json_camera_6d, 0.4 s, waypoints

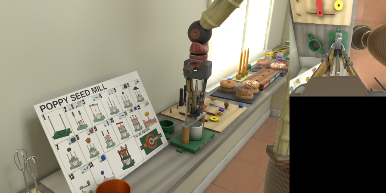R 192 39 1049, 1 93 37, 84 19 -50, 26. Base. Camera 564, -1 -93 -36
{"arm": {"position": [0.192, 0.039, 1.049], "rotation": [0.538, -0.314, 0.783, 0.843, 0.188, -0.504], "gripper": 0.026}, "base": [0.000, 0.000, 0.000]}

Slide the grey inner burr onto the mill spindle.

{"arm": {"position": [0.192, 0.041, 1.049], "rotation": [0.537, -0.314, 0.783, 0.843, 0.188, -0.504], "gripper": 0.041}, "base": [0.000, 0.000, 0.000]}
